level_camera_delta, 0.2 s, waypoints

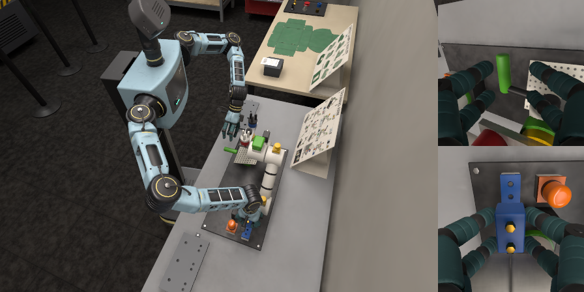R 64 1007 370, 0 100 0, -93 0 37, 25, tips 19 -21 130, 19 20 131, -19 20 131, -19 -21 131. L -2 957 786, -21 88 -42, 39 47 79, 36, tips 18 27 131, 19 -26 131, -19 -26 131, -19 26 131. Base. Camera 1896, -5 80 60, 100 6 0

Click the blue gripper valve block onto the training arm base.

R500500500500500500485t500510497i500484494m500486495r500515495 L503510481496491500501i500499500m500499500r500500500
